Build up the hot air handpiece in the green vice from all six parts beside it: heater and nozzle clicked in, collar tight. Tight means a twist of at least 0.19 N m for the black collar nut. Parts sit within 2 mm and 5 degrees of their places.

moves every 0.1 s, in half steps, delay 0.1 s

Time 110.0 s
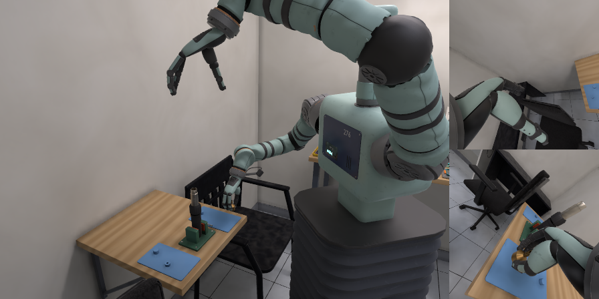C521 R505661512500600500435500424018t513524604i520554605m505556605e578619572 L489529407500600500598500520081t513510603i518411604m503410605e561510362

R478394482
R472396477500502500500
R462402467500504500500
R451412458500504500500e402466486
R440426451500504500500
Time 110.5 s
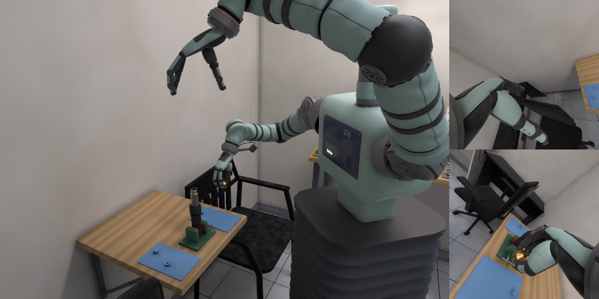C521 R496633505500600500433500425018t513524604i520554605m504556605e561610575 L489529407500600500598500520081t513510603i518411604m503410605e561510362

R431440444500504500500
R426458438499506501500
R427472436499506501500
R441484448499504501500
R460494464500504503500
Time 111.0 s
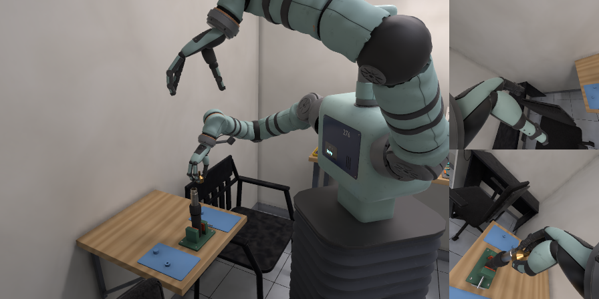C521 R476621489501600500430501429018t513524604i520554605m504556605e534604562 L488529407500600500598500520081t513510603i518411604m503410605e561510362

R481500482
R497504494i498491497
R503504500
hold
R503500500
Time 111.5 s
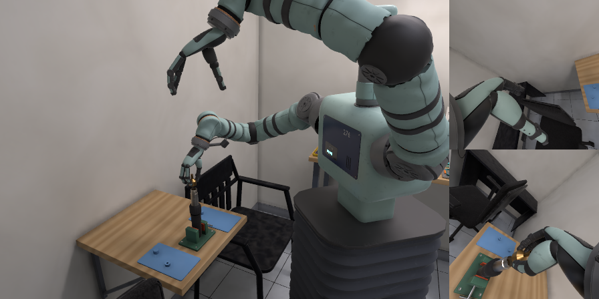C521 R472622486500600500429500430018t513524604i520554605m504556605e529604557 L489529407500600500598500520081t513510603i518411604m503410605e561510362

hold
hold
hold
hold
R501504499501500489500
R500512500501500477500
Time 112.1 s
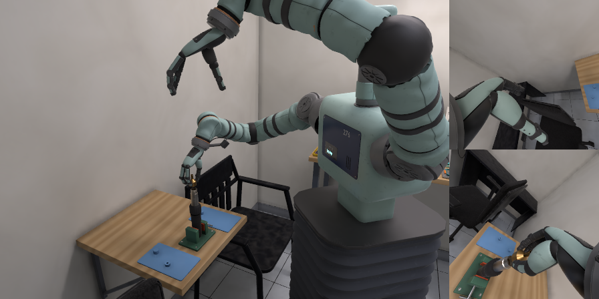C521 R472622486500600500429500430018t513524604i520554605m504556605e529605557 L488529407500600500598500520081t513510603i518411604m503410605e561510362

R499514499503500479500
R497510497502500482500
R499504499
R503502500
hold
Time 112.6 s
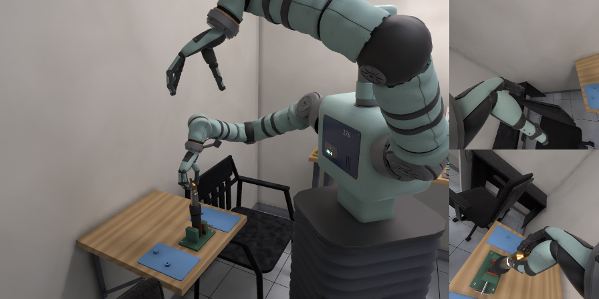C521 R471626486517599501430513430018t513524604i520554605m504556605e525603554 L488529407500600500598500520081t513510603i518411604m503410605e561510362

R506498500
R506498500500500503500
R504500499500500506500
R504500499498500513500
R507500499498500518500
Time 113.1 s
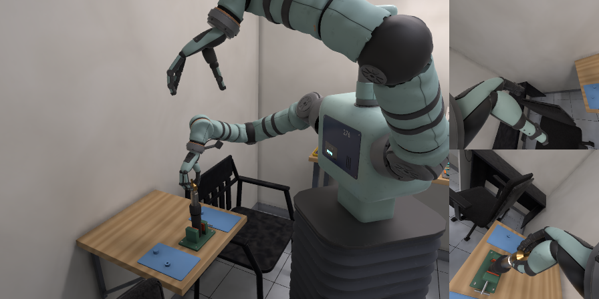C521 R472627486515599501430511430018t513524604i520554605m504556605e527604555 L489529407500600500598500520081t513510603i518411604m503410605e561510362

R508502500499500520500
R507504499499500517500
R504504499498500510500
hold
hold
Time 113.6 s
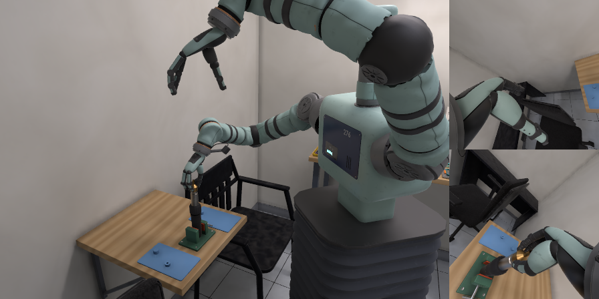C521 R473627486500600500429499430018t513524604i520554605m504556605e531608557 L489529407500600500598500520081t513510603i518411604m503410605e561510362

R501506499500500497500t502520493i498490497m501490497
R501512499499500496500t504530486i498484494m500485494
R501516499499500496500t504533484i498483493m500484493
R503514500t504533484m499483492
R503514500
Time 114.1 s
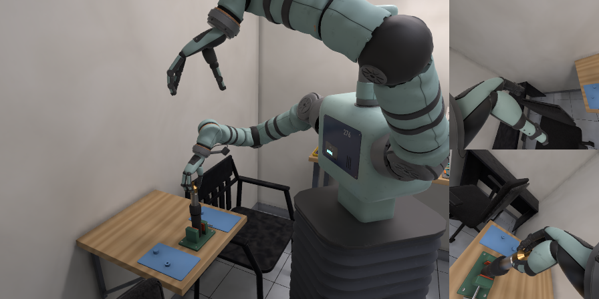C521 R473629486501600499429500430016t513525604i521552605m505556605e532609557 L489529407500600500598500520081t513510603i518411604m503410605e561510362

R501516499
R500514500
R501516501i496488496m500481492
R498510504t500528486i497491497m500480491
Rt497516491i498492497m500484494
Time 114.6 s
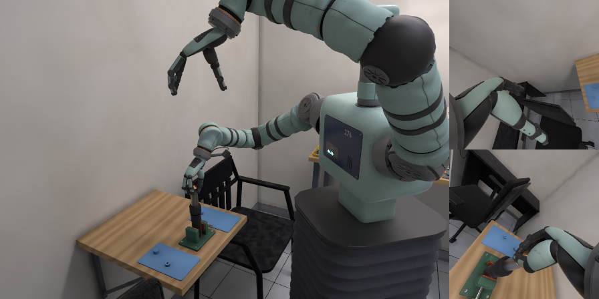C521 R473632485501600499429500429000t520540599i519544602m505554604e532610556 L489529406500600500598500520081t513510603i518411604m503410605e561510362

Rt497514492
Rt496513493m499487495
Rt495510495i499492497m498488496
Rt495506497i500493497m498490496
R500504508t494504499i500494498m499491497
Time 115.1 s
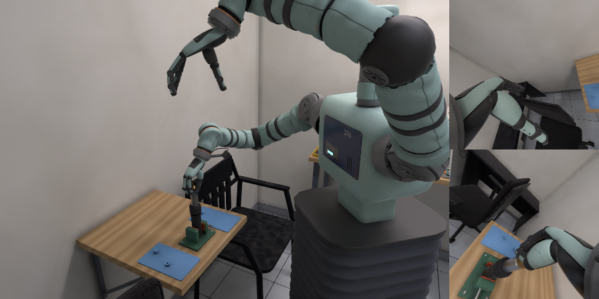C521 R473632485501600499429500429000t521542598i518547604m506552604e533610556 L489529406500600500598500520081t513510603i518411604m503410605e561510362

R498500510t494503499i500495498m499492497
R499498511t494502500
R499496511t494501500i499496498m499493498
R498496510t494500500
Rt494502499i499494498m500491497
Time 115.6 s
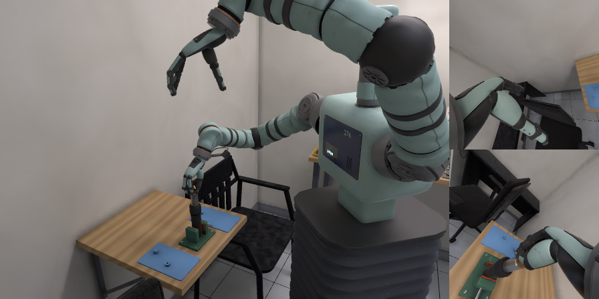C521 R473631485501600499429500429000t521541600i520547604m505553605e532610557 L489529406500600500598500520081t513510603i518411604m503410605e561510362

hold
R501496510t494504499i499493498m500490496
hold
Ri499494498
Rt495502500m499490497
Rt494496501i500499499m499495498
Rt492485503i500508500m499503499
R500498508t491477504i501513500m500508499
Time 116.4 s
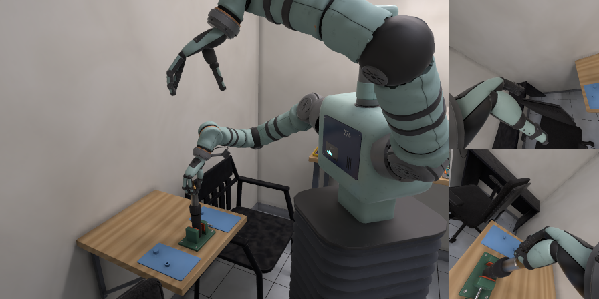C521 R473631485501600499429500429000t521540600i520548605m506554606e532610557 L489529406500600500598500520081t513510603i518411604m503410605e561510362

Rt491476504i500514501m500509500
Rt491480502m500507500
Rt496491500m500503500
Rt499499500i500501500
Rt501503500m500499500
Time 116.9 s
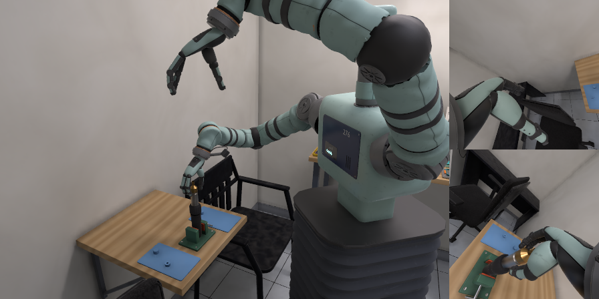C521 R473631486502600499429501430037t511513604i520563605m505564605e532610557 L488529408500600500598500520081t513510603i518411604m503410605e561510362

hold
R503496500500498500500
R501494501500490500500
R500490500500484503500
R500488500500482503500
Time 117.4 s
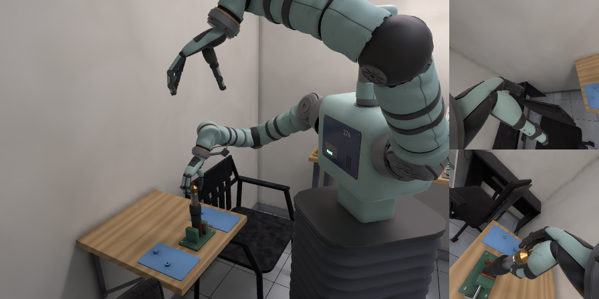C521 R473631486502600499433500426034t512516604i520562605m505563605e532609557 L489529407500600500598500520081t513510603i518411604m503410605e561510362

R500490500501482501500
R500490500501482501500
R501490501501482501500
hold
R503496500500496500500
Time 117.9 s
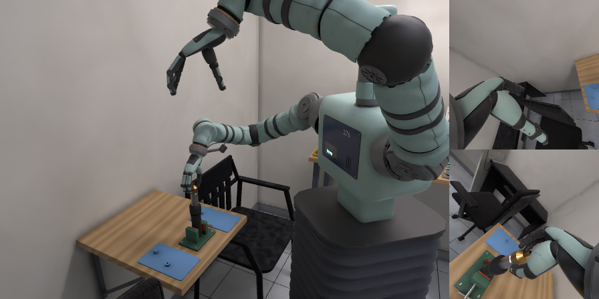C521 R472629486500600500446500416034t512516604i520562605m505563605e531607557 L488529407500600500598500520081t513510603i518411604m503410605e561510362

hold
R501496499
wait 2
R501494499t500502500i500497500m500498500
Rt500508500i500492500m500492500
Rt500511500i500488500m500489500
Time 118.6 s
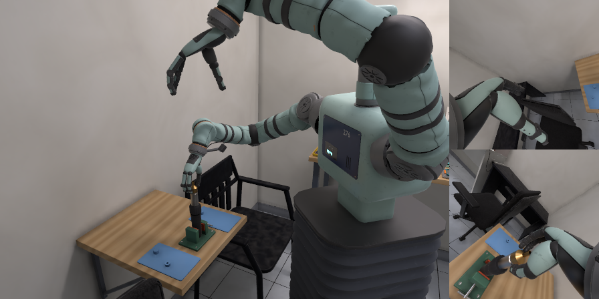C521 R472628486500600500447500415033t512516604i520562605m505562605e530606557 L488529407500600500598500520081t513510603i518411604m503410605e561510362

Rt500507500i500494500m500494500
Rt501509498i499496499m500497499
Rt503523492i498490496m499492496
Rt504533484i498484493m499486493
Ri498483493m499486493
